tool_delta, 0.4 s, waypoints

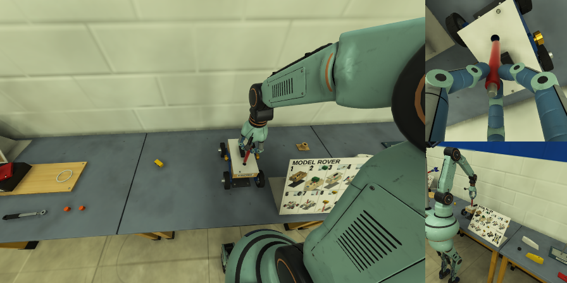R 154 486 356, 2 100 2, -56 0 83, 10, tips 0 -17 146, 10 6 146, -10 6 147. Base. Camera 767, 0 78 62, 100 0 0

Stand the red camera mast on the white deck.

R504496507500500500490t500509496i490494494m510492494 B500500500
